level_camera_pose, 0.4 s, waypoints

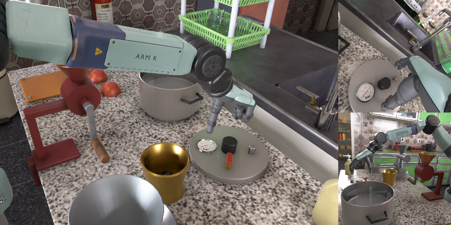R 157 453 606, 0 100 0, 86 0 51, 96, tips 15 -9 124, 24 103 125, 6 103 126, -10 40 66, -21 40 59. Camera 1365, 1 58 82, 100 -2 0
R539613402500600500586500551096t500500500i500500500m500500500r500500500l500500500

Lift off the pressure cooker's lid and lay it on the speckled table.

R533602400500600500586500551096t500497499i500502499m500503500l500499501
